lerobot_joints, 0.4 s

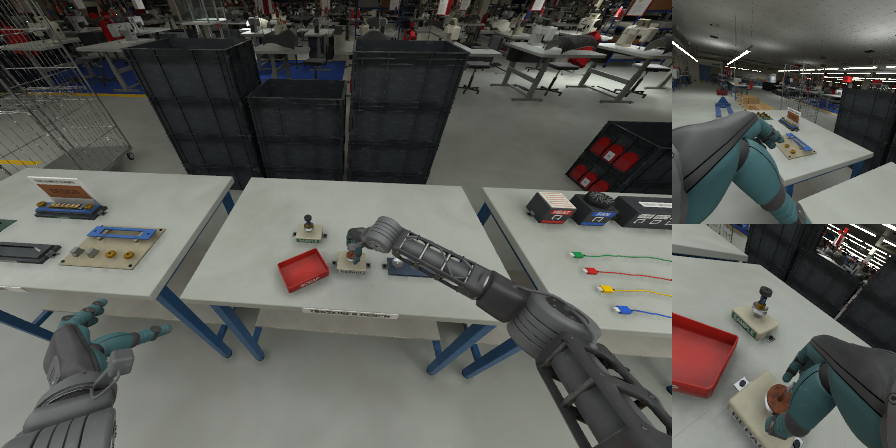R joints 56 42 -61 83 46 -59 46, 674 -234 66, 0 14 -99, 100 -6 -1, 32, tips 15 14 125, 15 79 125, 6 43 75, -10 40 66. L joints 14 21 -12 143 -15 -95 78, 509 258 291, 71 -19 -68, -51 -81 -30, 96, tips 15 12 123, 21 -106 124, 4 -106 125, -13 -107 122. Torso joints 372. Base. Head -19 45. Camera 237 -26 689, 67 -23 -71, -32 -95 0
{"right_j1.pos": 55.7, "right_j2.pos": 41.8, "right_j3.pos": -60.6, "right_j4.pos": 83.1, "right_j5.pos": 45.6, "right_j6.pos": -59.1, "right_j7.pos": 45.7, "right_grip.pos": 34, "right_thumb_x.pos": 14.9, "right_thumb_y.pos": 14.0, "right_thumb_z.pos": 124.7, "right_index_x.pos": 14.9, "right_index_y.pos": 79.3, "right_index_z.pos": 125.5, "right_middle_x.pos": 6.2, "right_middle_y.pos": 43.3, "right_middle_z.pos": 74.6, "right_ring_x.pos": -9.7, "right_ring_y.pos": 40.0, "right_ring_z.pos": 66.4, "left_j1.pos": 13.6, "left_j2.pos": 21.4, "left_j3.pos": -12.0, "left_j4.pos": 143.3, "left_j5.pos": -15.4, "left_j6.pos": -94.6, "left_j7.pos": 77.7, "left_grip.pos": 100, "left_thumb_x.pos": 15.1, "left_thumb_y.pos": 12.0, "left_thumb_z.pos": 123.1, "left_index_x.pos": 21.1, "left_index_y.pos": -105.6, "left_index_z.pos": 124.2, "left_middle_x.pos": 4.0, "left_middle_y.pos": -106.2, "left_middle_z.pos": 125.3, "left_ring_x.pos": -12.6, "left_ring_y.pos": -106.9, "left_ring_z.pos": 121.5, "t1.pos": 372.0, "forward.pos": 0.0, "left.pos": 0.0, "turn_left.pos": 0.0, "pan.pos": -18.9, "tilt.pos": 45.0}

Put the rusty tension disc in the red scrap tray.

{"right_j1.pos": 55.5, "right_j2.pos": 42.0, "right_j3.pos": -60.6, "right_j4.pos": 83.2, "right_j5.pos": 45.5, "right_j6.pos": -58.8, "right_j7.pos": 45.6, "right_grip.pos": 33, "right_thumb_x.pos": 15.0, "right_thumb_y.pos": 14.2, "right_thumb_z.pos": 124.7, "right_index_x.pos": 14.9, "right_index_y.pos": 79.7, "right_index_z.pos": 125.5, "right_middle_x.pos": 6.3, "right_middle_y.pos": 42.8, "right_middle_z.pos": 74.4, "right_ring_x.pos": -9.7, "right_ring_y.pos": 39.5, "right_ring_z.pos": 66.1, "left_j1.pos": 13.6, "left_j2.pos": 21.4, "left_j3.pos": -12.0, "left_j4.pos": 143.3, "left_j5.pos": -15.3, "left_j6.pos": -94.6, "left_j7.pos": 77.7, "left_grip.pos": 100, "left_thumb_x.pos": 15.0, "left_thumb_y.pos": 11.9, "left_thumb_z.pos": 123.1, "left_index_x.pos": 21.1, "left_index_y.pos": -105.6, "left_index_z.pos": 124.2, "left_middle_x.pos": 4.0, "left_middle_y.pos": -106.2, "left_middle_z.pos": 125.3, "left_ring_x.pos": -12.6, "left_ring_y.pos": -106.9, "left_ring_z.pos": 121.5, "t1.pos": 372.1, "forward.pos": 0.1, "left.pos": -0.1, "turn_left.pos": 0.0, "pan.pos": -18.8, "tilt.pos": 45.1}
